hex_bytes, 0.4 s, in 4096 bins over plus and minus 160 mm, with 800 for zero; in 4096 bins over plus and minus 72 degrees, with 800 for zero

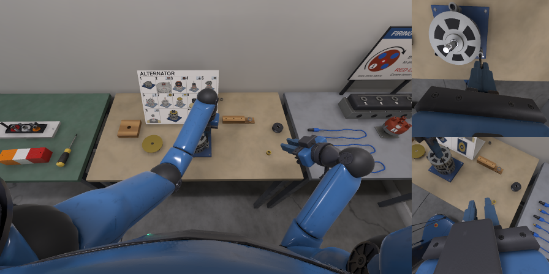R 296 582 336, -33 70 63, 79 -16 60, 20. L 7 720 480, 0 100 0, 99 0 -15, 4. Base. Camera 888, 0 84 54, 100 0 0

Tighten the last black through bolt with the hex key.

800800800800800800C8A8018007CE7FD7FF806FF9800800800
